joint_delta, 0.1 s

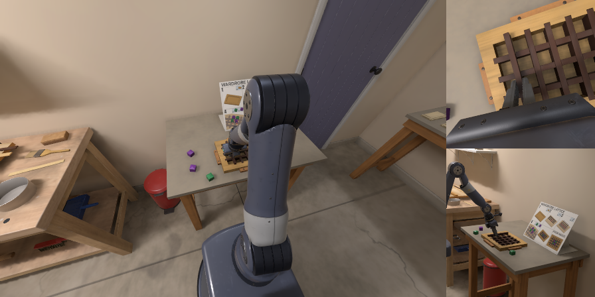R joints 9 31 106 4 21 -12, 509 -69 36, 37 -3 -93, -3 -100 3, 11. Torso joints 469. Base. Camera 17 129 654, 65 -20 -73, -29 -96 0

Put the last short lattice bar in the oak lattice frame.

R507509503545492455489 B500500500
